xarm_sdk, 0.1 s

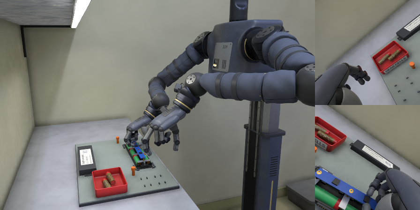R 476 -69 46, 10 10 -99, 99 -1 10, 6, tips 18 31 106, 18 61 108, 6 45 66, -10 42 58, -21 41 53. L 462 224 154, 0 0 -100, -100 1 0, 72, tips 15 -4 124, 23 -90 125, 6 -90 125, -10 -40 66, -21 -39 59. Base. Camera 716 955 477, -30 -92 -23, -95 31 -1
right.set_servo_cartesian([476.0, -68.6, 45.9, 174.2, -6.0, 90.0])
right.set_gripper_position(56)
right.move_thumb(17.5, 31.4, 105.8)
right.move_index(18.3, 60.9, 107.9)
right.move_middle(6.1, 44.7, 65.7)
right.move_ring(-9.7, 42.2, 58.3)
right.move_little(-21.4, 40.5, 53.1)
left.set_servo_cartesian([461.8, 223.9, 154.0, -179.7, 0.3, -90.3])
left.set_gripper_position(633)
left.move_thumb(15.1, -3.7, 124.3)
left.move_index(23.4, -90.1, 125.3)
left.move_middle(6.2, -90.4, 125.2)
left.move_ring(-9.8, -40.5, 65.6)
left.move_little(-21.2, -38.8, 59.3)
base.move(0.0, 0.0, 0.0)

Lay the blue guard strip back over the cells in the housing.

right.set_servo_cartesian([472.9, -69.2, 43.9, 174.1, -5.0, 90.1])
right.set_gripper_position(31)
right.move_thumb(17.8, 32.5, 104.6)
right.move_index(19.1, 57.0, 106.1)
right.move_middle(6.1, 44.8, 65.7)
right.move_ring(-9.8, 42.3, 58.5)
right.move_little(-20.8, 40.8, 53.8)
left.set_servo_cartesian([461.9, 223.9, 154.1, -179.7, 0.3, -90.3])
left.set_gripper_position(631)
left.move_thumb(15.0, -3.7, 124.2)
left.move_index(23.4, -90.7, 125.1)
left.move_middle(6.3, -90.2, 125.2)
left.move_ring(-9.8, -40.5, 65.8)
left.move_little(-20.9, -38.9, 59.3)
